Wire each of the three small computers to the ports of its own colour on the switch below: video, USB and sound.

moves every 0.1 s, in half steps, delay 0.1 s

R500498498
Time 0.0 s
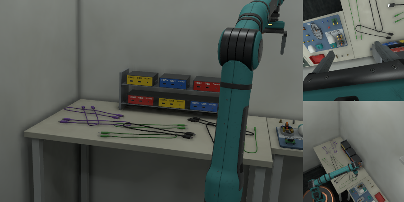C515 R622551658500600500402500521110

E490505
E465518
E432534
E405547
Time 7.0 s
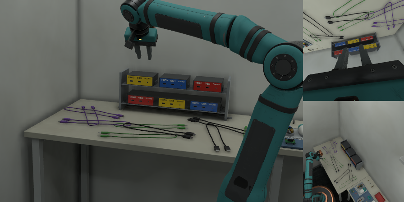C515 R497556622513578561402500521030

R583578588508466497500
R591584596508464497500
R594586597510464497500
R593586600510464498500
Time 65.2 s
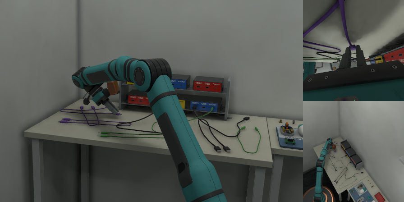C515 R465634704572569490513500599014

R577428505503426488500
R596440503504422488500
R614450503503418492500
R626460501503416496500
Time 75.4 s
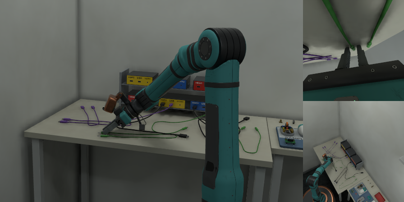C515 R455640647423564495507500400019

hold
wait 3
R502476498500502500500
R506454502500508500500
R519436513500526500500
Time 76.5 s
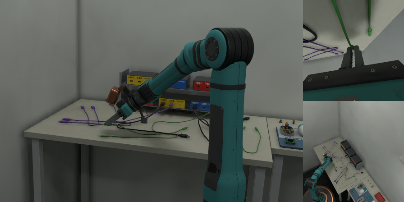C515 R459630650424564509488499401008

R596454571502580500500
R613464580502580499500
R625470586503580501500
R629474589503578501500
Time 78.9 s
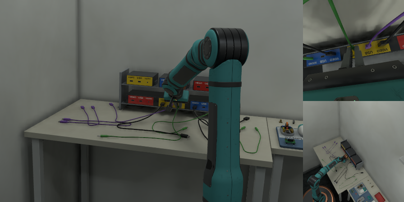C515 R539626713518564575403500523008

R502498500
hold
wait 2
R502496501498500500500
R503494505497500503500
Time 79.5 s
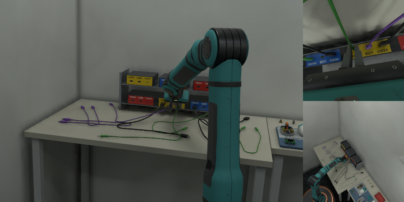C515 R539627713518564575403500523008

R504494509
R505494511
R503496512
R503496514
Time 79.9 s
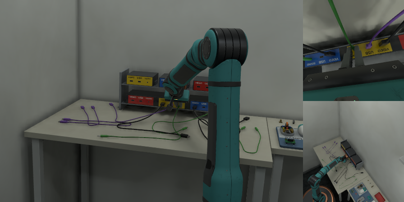C515 R539626715517565574403500523008

R503498514
R506496515
R506496515
R506496517
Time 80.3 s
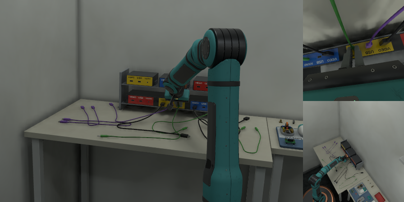C515 R540626717517565574403500523008

R506496517
R506496517
R507496521
R507496521
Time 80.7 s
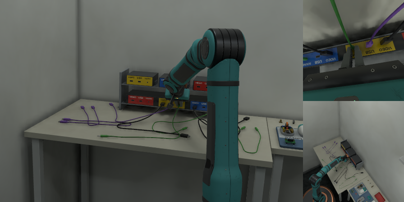C515 R540626719517566573403500523008

hold
R506496517504500499500
R504496509
R502496501
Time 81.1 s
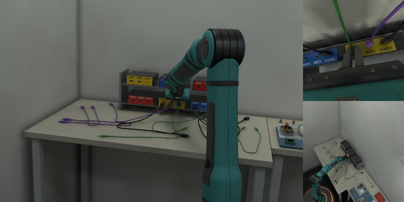C515 R540626719517567573403500523008

R502496500
hold
hold
hold
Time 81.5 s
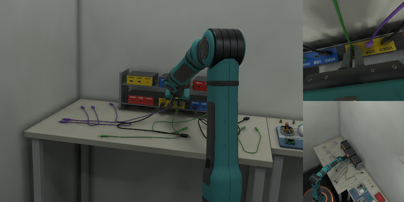C515 R540626719517566573403500523008

R501496498500500500500
hold
hold
hold
R501496498500500500511
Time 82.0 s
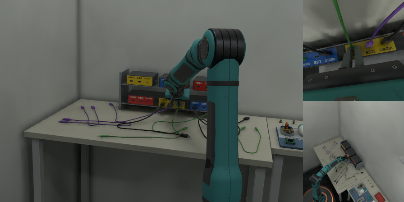C515 R540626719517566573403500523008

hold
hold
hold
R500492492502500500500
R497476478
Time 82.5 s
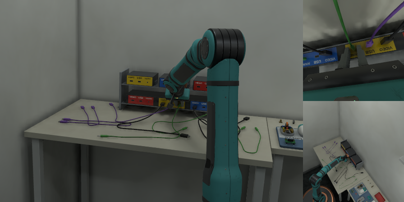C515 R540626719517566573403500523019

R491458455
R483444418502502500500
R477440386502508500500
R475448360500526500500
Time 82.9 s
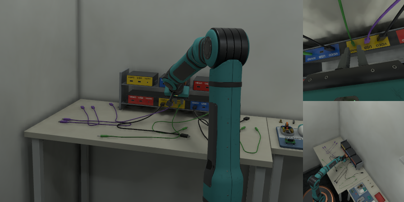C515 R538620712518565574403500523019

R478464351500544500500
R481480358500562500500
R486492367502574499500
R488498374502580499500
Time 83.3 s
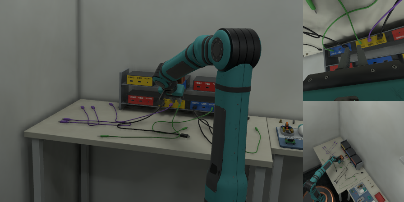C515 R535615690534565568411500545019

R491506379502582499500
R497522386499578498500
R503536404499568499500
R510548439499548499500
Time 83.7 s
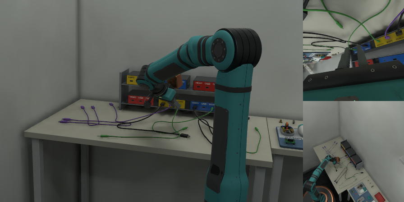C515 R533617672559564549436499577019

R513546467498528499500
R512534489
R508518495
hold
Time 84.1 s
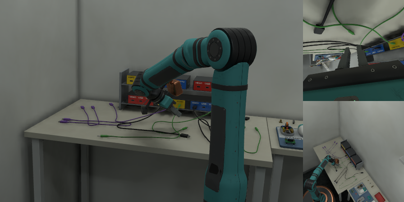C515 R535624666566564539449500586019

R502500497500502500500
hold
hold
R508500502500492500500
R515504506500480500500
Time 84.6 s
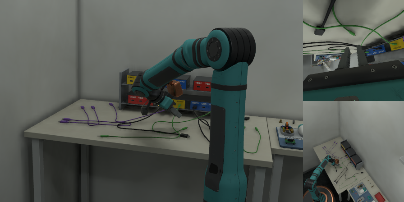C515 R535624666567564538450500587019

R526510511502466501500
R534514514502456501500
R536524518502452501500
R537532518500452500500
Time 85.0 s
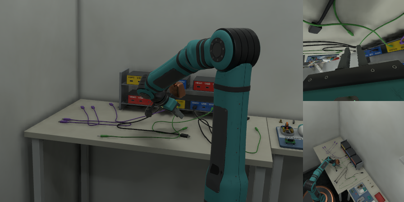C515 R538626668561564547439500579019

R529550515500464500500
R521562513
R514562509
R509552508
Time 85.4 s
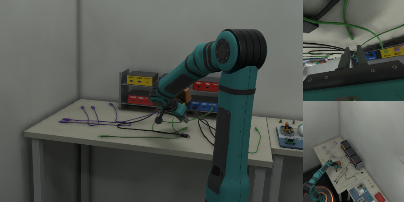C515 R543633671550564558424500565019

R505532503
hold
hold
hold
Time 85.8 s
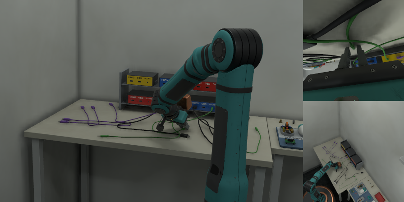C515 R544640672549564559423500564019

hold
R500498497500500500481
hold
hold
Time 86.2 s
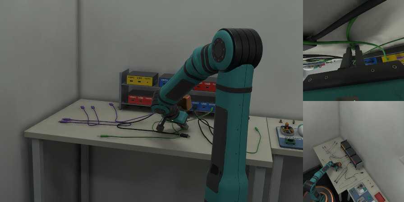C515 R544640672549564559423500564009

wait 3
R502478499
R500454500500498500500
R499414506500494500500
R498384510501490502500
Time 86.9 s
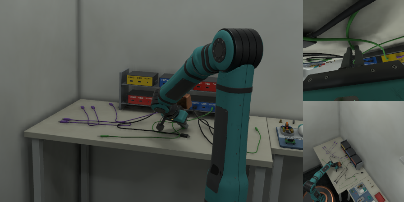C515 R544638672549564559423500563008

R497360518501486502500
R494348528503480500500
R489348548502474499500
R481356570503466498500
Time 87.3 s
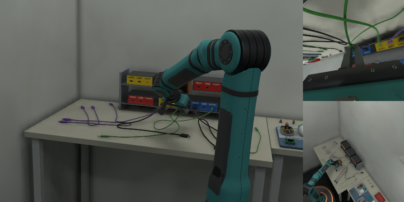C515 R543619675544565562419500558008

R475372596503458498500
R471390615506454499500
R474420627506454499500
R481454629508460499500
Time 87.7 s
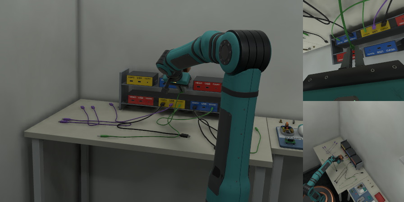C515 R540598688532564570409500541008

R492498616506472500500
R505532595
R509546572
R511544551
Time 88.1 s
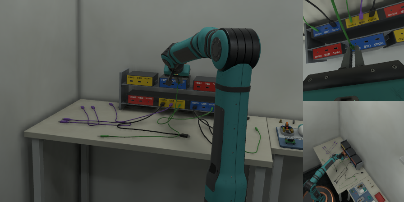C515 R538595706519562576403500524008

R508530531
hold
hold
hold
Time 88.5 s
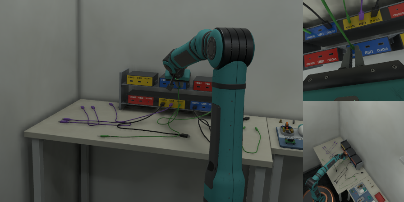C515 R539601713518561577403500523008

hold
R503498503494500499500
R504498509490500500500
R503498512490500500500
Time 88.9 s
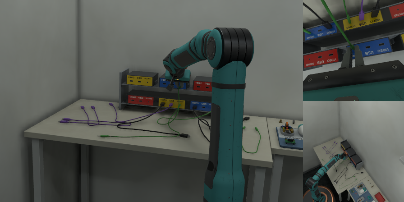C515 R539601714518562576403500523008

R503496514
R503496512
R505496513
R505496513
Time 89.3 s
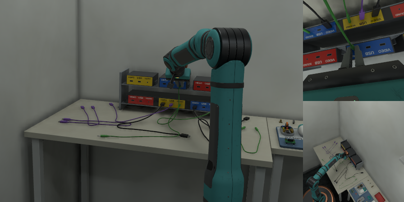C515 R539601716518565574403501523008

R506496515
R506498515
R506498517
R506498517
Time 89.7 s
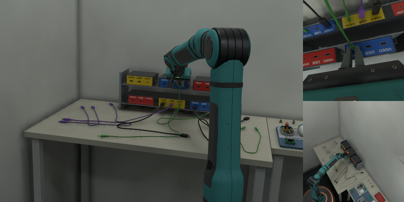C515 R540601718518566573403501523008

R507498519
R508498523
R508498525
R507498521
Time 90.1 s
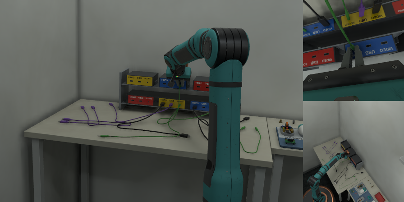C515 R540601720518566573403501523008

R506498515
R504498509
R502498500
hold
